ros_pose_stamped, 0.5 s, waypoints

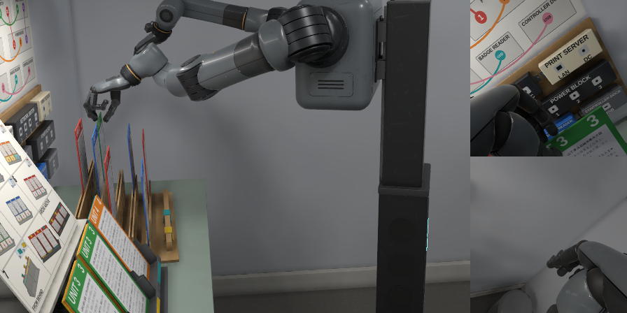R 723 -394 357, 0 0 -100, 91 -42 0, 96, tips 17 -13 122, 29 106 123, 6 107 125, -18 107 121. L 733 -78 283, 26 6 -96, -88 -40 -26, 14, tips 17 -31 124, 25 -63 124, 6 -62 124, -13 -40 67. Base. Camera -176 1572 689, 29 -92 -28, -96 -29 -4
right_pose: {position: {x: 0.7228, y: -0.3941, z: 0.3569}, orientation: {x: 0.842, y: 0.539, z: 0.000, w: 0.001}}
right_gripper: {position: 0.0960}
right_thumb: {thumb_x: 0.0169, thumb_y: -0.0127, thumb_z: 0.1219}
right_index: {index_x: 0.0291, index_y: 0.1060, index_z: 0.1235}
right_middle: {middle_x: 0.0056, middle_y: 0.1070, middle_z: 0.1246}
right_ring: {ring_x: -0.0180, ring_y: 0.1068, ring_z: 0.1211}
left_pose: {position: {x: 0.7330, y: -0.0776, z: 0.2826}, orientation: {x: -0.833, y: 0.538, z: -0.091, w: 0.096}}
left_gripper: {position: 0.0143}
left_thumb: {thumb_x: 0.0168, thumb_y: -0.0315, thumb_z: 0.1235}
left_index: {index_x: 0.0249, index_y: -0.0627, index_z: 0.1243}
left_middle: {middle_x: 0.0056, middle_y: -0.0618, middle_z: 0.1241}
left_ring: {ring_x: -0.0131, ring_y: -0.0404, ring_z: 0.0668}
base: {forward: 0.0000, left: 0.0000, turn_left: 0.000}

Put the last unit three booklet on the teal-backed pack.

right_pose: {position: {x: 0.7229, y: -0.3940, z: 0.3569}, orientation: {x: 0.842, y: 0.539, z: 0.000, w: 0.001}}
left_pose: {position: {x: 0.7331, y: -0.0777, z: 0.2704}, orientation: {x: -0.832, y: 0.539, z: -0.091, w: 0.093}}
left_gripper: {position: 0.0148}
left_thumb: {thumb_x: 0.0169, thumb_y: -0.0311, thumb_z: 0.1233}
left_index: {index_x: 0.0253, index_y: -0.0629, index_z: 0.1248}
left_middle: {middle_x: 0.0056, middle_y: -0.0617, middle_z: 0.1241}
left_ring: {ring_x: -0.0132, ring_y: -0.0404, ring_z: 0.0669}
base: {forward: 0.0001, left: 0.0001, turn_left: 0.000}
